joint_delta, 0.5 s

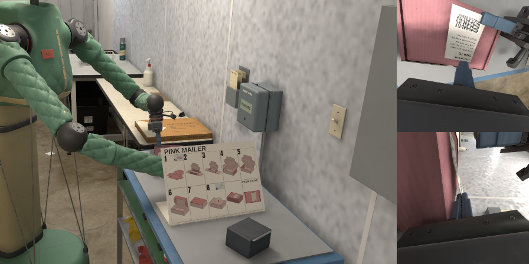R joints 55 16 -87 60 -17 67 -40, 761 152 100, -40 92 0, -24 -11 97, 0. L joints 29 38 -47 118 42 -94 79, 652 142 133, 19 -10 -98, 39 -90 17, 0. Torso joints 859. Base. Camera 1493 -1658 893, -32 89 -33, 93 36 6

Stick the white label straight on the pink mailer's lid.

R500500500500499499500501 B500500500
